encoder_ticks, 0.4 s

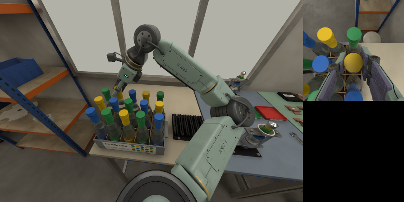R joints 46 96 -52 116 -59 86 -9, 581 197 241, 0 57 -82, 100 0 0, 29. Torso joints 610. Base. Head 6 42. Camera 239 9 506, 74 8 -67, 11 -99 0
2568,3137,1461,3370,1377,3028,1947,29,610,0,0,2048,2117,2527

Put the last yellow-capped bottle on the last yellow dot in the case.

2574,3119,1442,3390,1360,3018,1944,0,610,0,0,2048,2116,2526
